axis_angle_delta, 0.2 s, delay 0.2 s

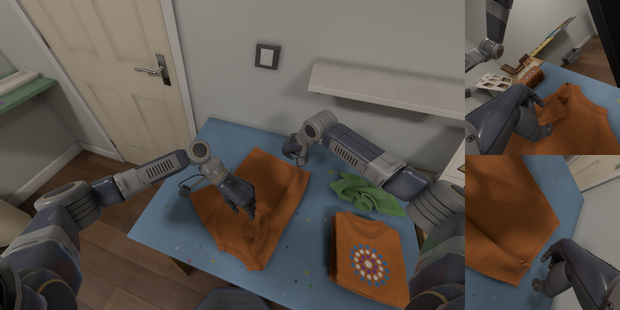R 596 -229 870, 10 -49 -87, 52 76 -37, 23, tips 15 20 124, 15 73 126, 6 43 74, -10 40 66, -22 39 60. L 368 -22 877, -14 -25 -96, 49 83 -28, 23, tips 15 -20 124, 15 -73 125, 6 -43 74, -10 -40 66, -21 -39 60. Base. Camera 111 2 1460, 64 2 -77, 4 -100 0

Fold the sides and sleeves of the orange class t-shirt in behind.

right position: 1.7 3.0 1.3; rotation: 0.83 -0.53 0.17 5.8; gripper: 2.3; thumb: 0.0 -0.1 0.0; index: 0.0 0.0 0.0; middle: 0.0 0.0 0.0; ring: 0.0 0.0 0.0; little: 0.0 0.0 0.0
left position: 2.6 3.6 1.6; rotation: 0.86 -0.51 -0.01 4.4; gripper: 2.3; thumb: 0.0 0.0 0.0; index: 0.0 -0.1 0.0; middle: 0.0 0.0 0.0; ring: 0.0 0.0 -0.1; little: 0.0 0.0 0.0
base: 0.0 0.0 0.0
